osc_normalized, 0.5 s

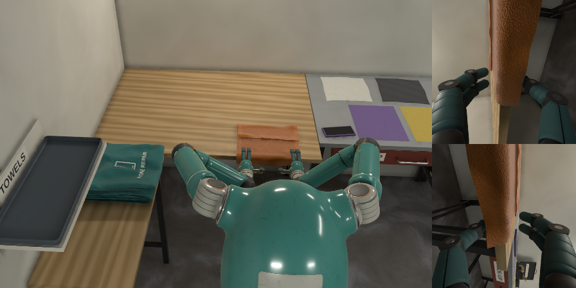R 616 -102 799, 97 1 -23, 23 1 97, 52, tips 0 -35 145, 12 34 147, -12 34 147. L 620 115 795, 98 0 -20, -20 0 -98, 52, tips 0 35 146, 12 -34 146, -12 -34 147. Base. Camera -860 172 2074, 77 4 -63, 6 -100 0

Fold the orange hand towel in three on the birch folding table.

[-0.042, -0.002, 0.022, 0.001, 0.001, -0.013, 0.45, 0.000, 0.045, 0.000, 0.000, -0.043, 0.001, 0.000, -0.043, 0.001, -0.044, 0.000, 0.021, 0.000, 0.000, 0.000, 0.49, 0.000, -0.056, 0.000, 0.000, 0.043, 0.001, 0.000, 0.049, 0.001, 0.000, 0.000, 0.000]
